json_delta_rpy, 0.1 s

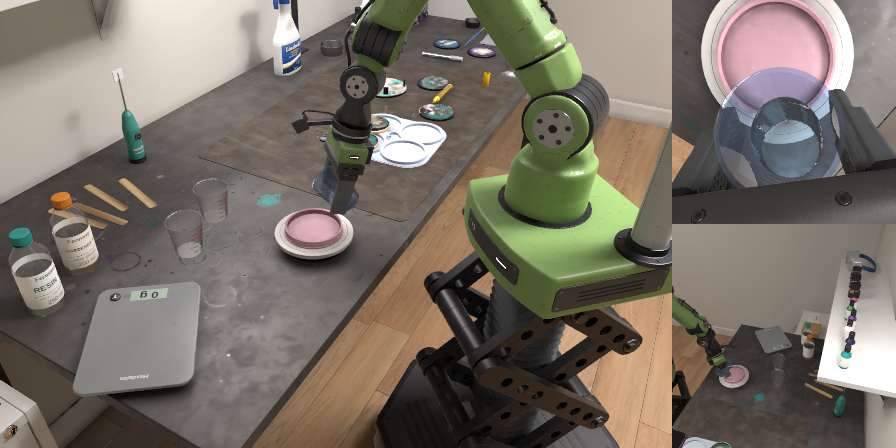R 342 -173 97, 23 0 -97, -1 -100 0, 67. Camera 561 700 691, -20 -78 -59, -97 25 -1

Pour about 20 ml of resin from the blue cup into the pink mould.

{"arm": {"position": {"x": -1.3, "y": 0.3, "z": -1.7}, "rotation": {"roll": 0.1, "pitch": 3.3, "yaw": 0.1}, "grip": 0.65}}
